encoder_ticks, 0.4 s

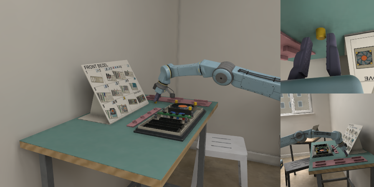R joints 2 70 -23 30 9 68 -35, 851 -93 25, 41 0 -91, 0 100 0, 25. Torso joints 417. Base. Camera 305 1166 352, 45 -87 -21, -89 -46 0
2074,2846,1792,2395,2152,2827,1653,25,417,0,0,2048

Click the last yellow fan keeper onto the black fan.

2077,2854,1794,2391,2154,2821,1654,0,417,0,0,2048
